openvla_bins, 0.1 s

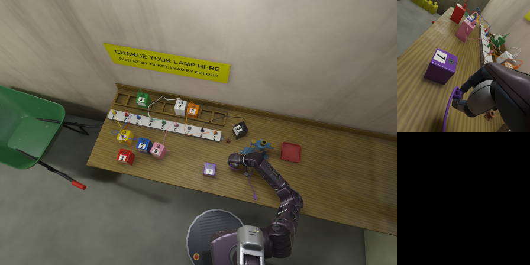R 188 186 1275, -4 46 89, -88 -43 18, 3, tips 15 27 104, 15 48 106, 6 38 53, -8 35 47, -18 35 43. Base. Camera 1387, -1 -37 -93

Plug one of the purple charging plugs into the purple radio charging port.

121 127 127 120 128 140 0 128 128 128 128 128 128 128 128 128 128 128 128 128 128 128 128 128 128
